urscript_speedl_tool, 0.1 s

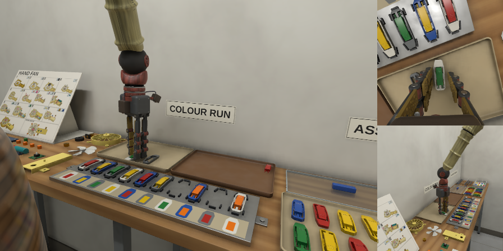R -160 238 648, 0 100 0, -74 0 67, 33. Base. Camera 267, 1 22 98, 100 -4 0

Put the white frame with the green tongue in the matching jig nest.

speedl(in_tool([0.000, 0.000, 0.000, 0.00, 0.00, 0.00]), a=5)
rq_move(222)
set_base([0.000, 0.000, 0.00])
